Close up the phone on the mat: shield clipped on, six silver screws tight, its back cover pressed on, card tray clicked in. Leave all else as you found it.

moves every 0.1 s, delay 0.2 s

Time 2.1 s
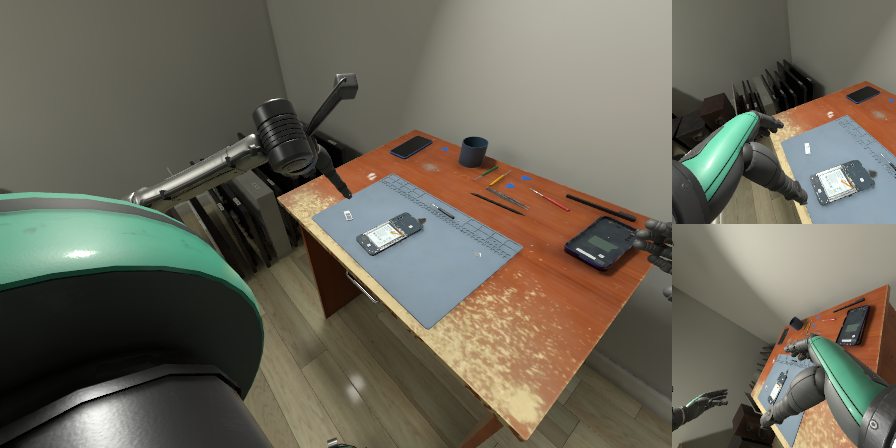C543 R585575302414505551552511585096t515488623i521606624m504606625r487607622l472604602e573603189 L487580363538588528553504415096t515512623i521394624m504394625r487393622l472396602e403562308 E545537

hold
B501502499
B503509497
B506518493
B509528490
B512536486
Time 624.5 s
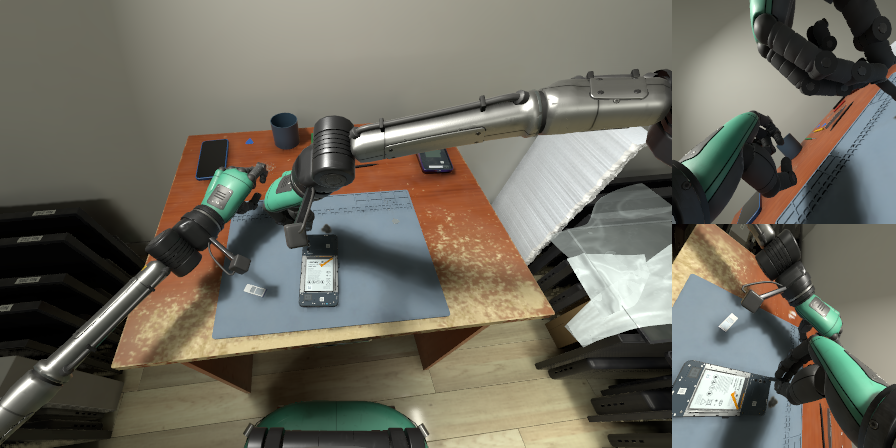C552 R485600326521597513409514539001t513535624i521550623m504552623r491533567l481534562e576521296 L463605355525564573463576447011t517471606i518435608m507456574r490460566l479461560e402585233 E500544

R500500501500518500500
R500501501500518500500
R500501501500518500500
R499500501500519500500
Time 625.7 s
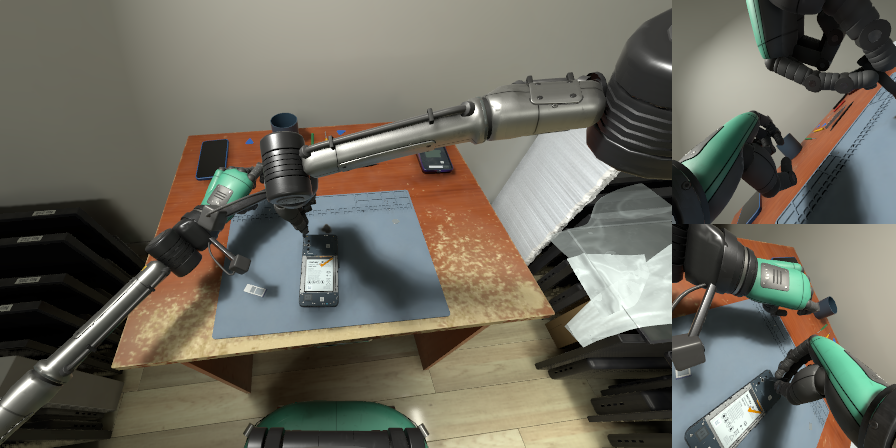C552 R485600326524597494464514592001t513535624i521550623m504552623r491533567l481534562e564522298 L463605355525564573463576447011t517471606i518435608m507456574r490460566l479461560e402585233 E500544

hold
hold
hold
R501500501500504500500
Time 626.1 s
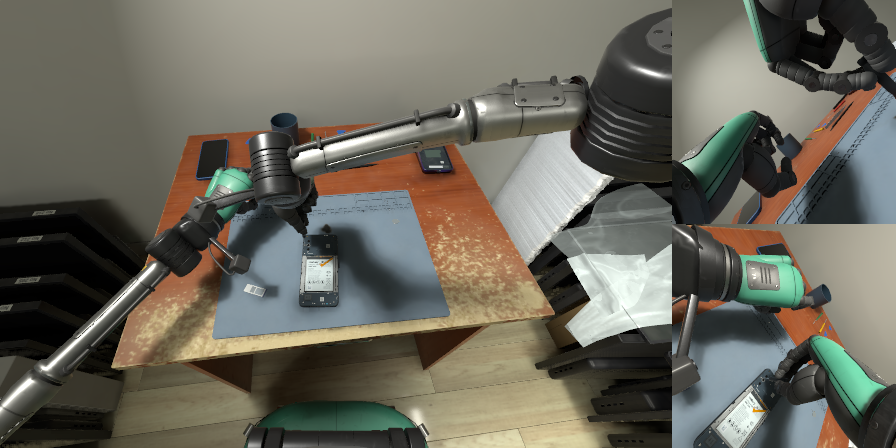C552 R485600326523597493470514594001t513535624i521550623m504552623r491533567l481534562e563523298 L463605354525564573463576447011t517471606i518435608m507456574r490460566l479461560e402585233 E500544

R501500501500509500500
R500500501500515500500e491499500
R500500501500518500500
R500500501500519500500
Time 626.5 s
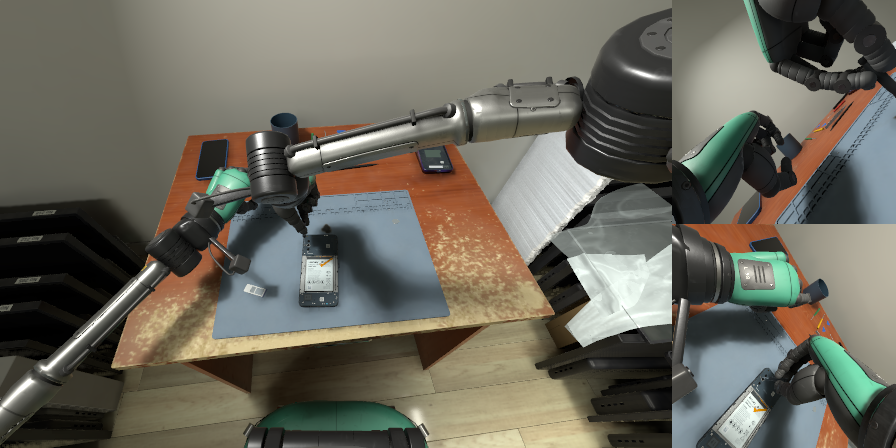C552 R485600327522597490484514598001t513535624i521550623m504552623r491533567l481534562e561523298 L463605355525564573463576447011t517471606i518435608m507456574r490460566l479461560e402585233 E500544

R501501501499520500500
R500500501500520500500
R500500501500519500500
R500500501500519499500
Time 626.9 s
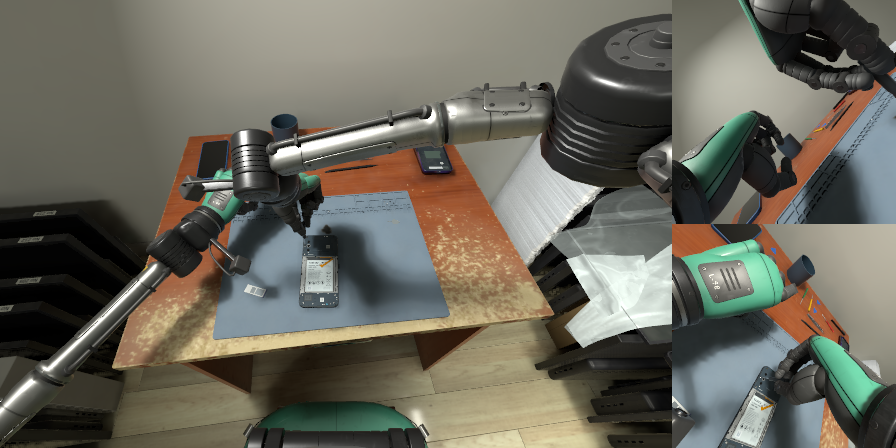C552 R486600327519597484508515599001t513535624i521550623m504552623r491533567l481534562e556525299 L463605355525564573463576447011t517471606i518435608m507456574r490460566l479461560e403586233 E500544

R501500501500519499500e487503500
R501501500500520500500
R501500501500520500500
R501500501500519500500
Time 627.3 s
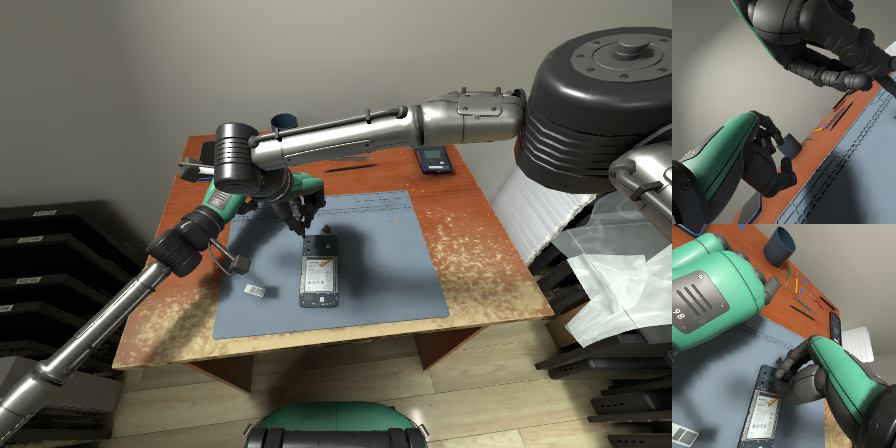C552 R486600327513597479538514592001t513535624i521550623m504552623r491533567l481534562e551527298 L462605355525564573463576447011t517471606i518435608m507456574r490460566l479461560e402586233 E500544

R501500500500519500500
R501500500500519500500
R501501500499520500500e493515498
R501501500499519500500e493519498
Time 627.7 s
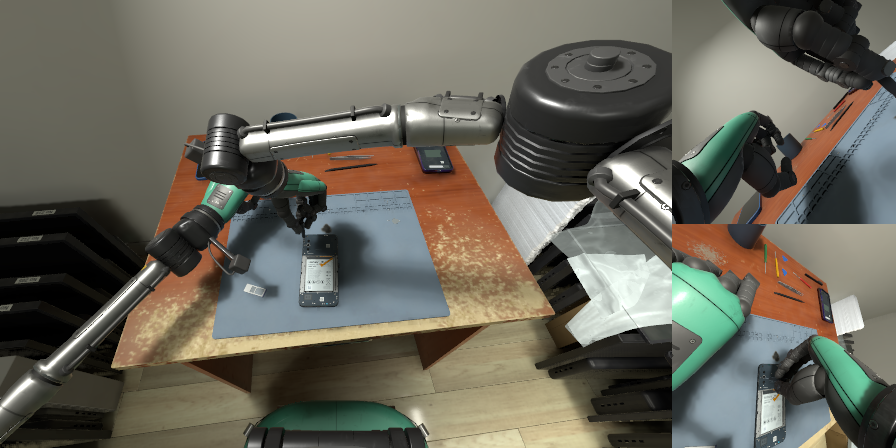C553 R486600327508597477558514580001t513535624i521550623m504552623r491533567l481534562e547529298 L463605354525564573463576447011t517471606i518435608m507456574r490460566l479461560e402585233 E500544

R502501500500519500500
R502500500500520500500
R502500500500520500500
R501501500500519500500
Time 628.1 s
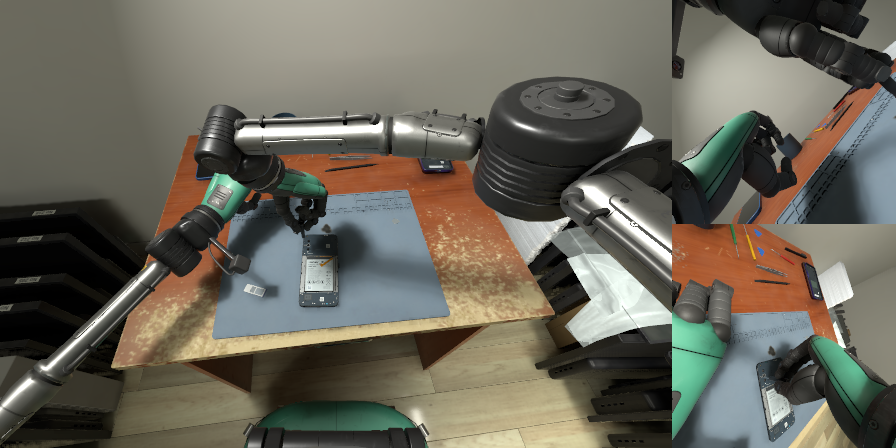C552 R486600327501597475578515561001t513535624i521550623m504552623r491533567l481534562e545535297 L463605354525564573463576447011t517471606i518435608m507456574r490460566l479461560e402585233 E500544

R501501500500519499500
R501500500500517499500
R501500500500513500500
R501500500500507500500
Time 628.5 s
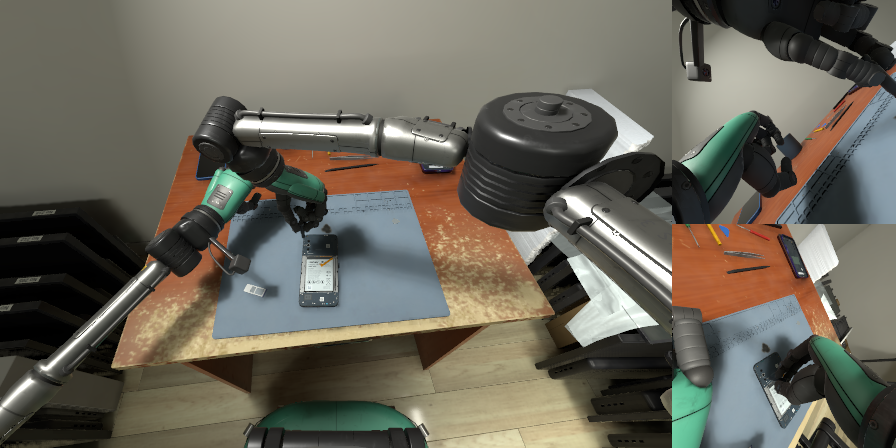C552 R486600327495597476591514539001t513535624i521550623m504552623r491533567l481534562e542537296 L463605354525564573463576447011t517471606i518435608m507456574r490460566l479461560e402585233 E500544

hold
hold
R500499501500501500500
R501498501
R500497500500497501500
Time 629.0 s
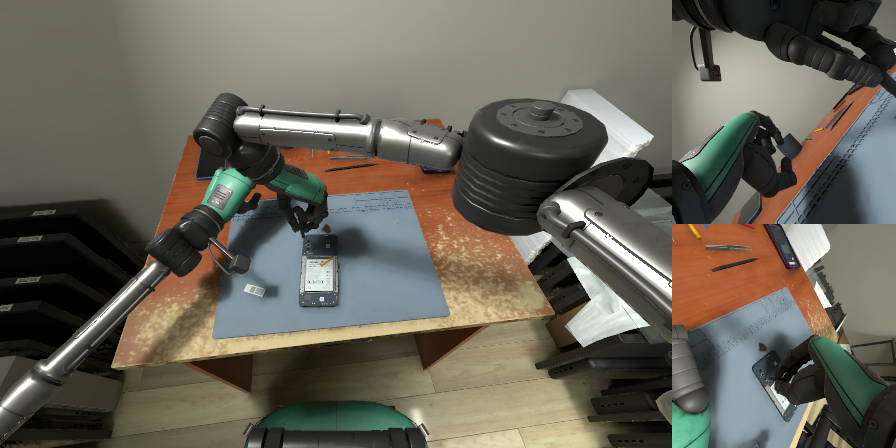C552 R486600327494597476593514533001t513535624i521550623m504552623r491533567l481534562e541538296 L463605354525564573463576447011t517471606i518435608m507456574r490460566l479461560e402585233 E500544

R500497500500491501500
R499498500501481500500
R498499500501470500500
R497499500500457500500e516486504
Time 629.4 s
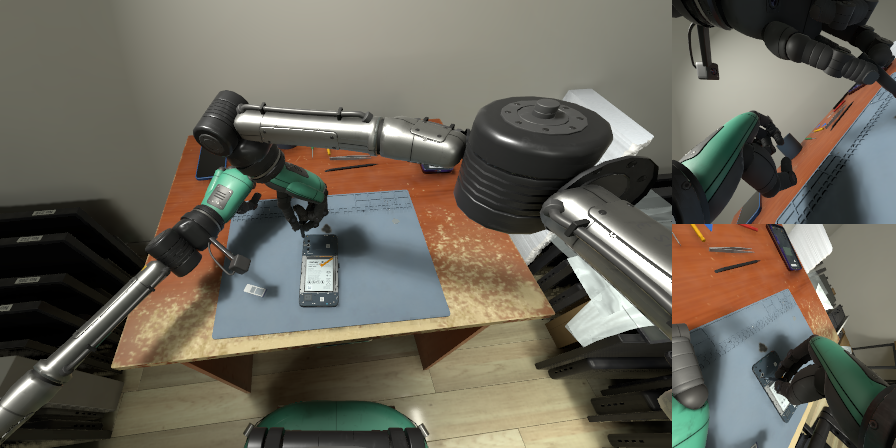C553 R486599328495597475591515540001t513535624i521550623m504552623r491533567l481534562e543537296 L463605354525564573463576447011t517471606i518435608m507456574r490460566l479461560e402585233 E500544

R497499500500447500500
R497499498501442500500
R497500497500441501500e534485502
R498499497500441501500
